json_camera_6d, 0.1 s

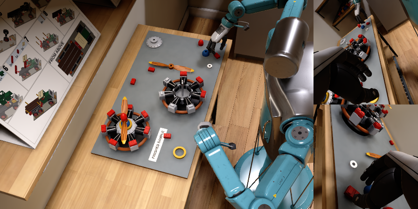R 306 -276 1865, 7 59 80, -87 44 -24, 32, tips 15 23 124, 21 70 125, 4 70 125. L 184 141 1386, 7 59 80, 4 80 -59, 28, tips 15 -25 125, 22 -68 126, 4 -68 126. Base. Camera 1427, -7 -59 -81
{"right": {"position": [0.306, -0.276, 1.865], "rotation": [0.493, 0.680, -0.543, -0.867, 0.437, -0.240], "gripper": 0.032, "thumb": [0.015, 0.023, 0.124], "index": [0.021, 0.070, 0.125], "middle": [0.004, 0.070, 0.125]}, "left": {"position": [0.184, 0.141, 1.386], "rotation": [0.996, -0.076, -0.037, 0.039, 0.805, -0.593], "gripper": 0.028, "thumb": [0.015, -0.025, 0.125], "index": [0.022, -0.068, 0.126], "middle": [0.004, -0.068, 0.126]}, "base": [0.000, 0.000, 0.000]}

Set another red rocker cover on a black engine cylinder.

{"right": {"position": [0.308, -0.263, 1.883], "rotation": [0.485, 0.684, -0.545, -0.871, 0.431, -0.235], "gripper": 0.032, "thumb": [0.015, 0.024, 0.125], "index": [0.021, 0.070, 0.125], "middle": [0.004, 0.070, 0.126]}, "left": {"position": [0.184, 0.141, 1.386], "rotation": [0.996, -0.076, -0.037, 0.039, 0.805, -0.593], "gripper": 0.029, "thumb": [0.015, -0.025, 0.124], "index": [0.022, -0.069, 0.126], "middle": [0.004, -0.068, 0.126]}, "base": [0.000, 0.000, 0.000]}
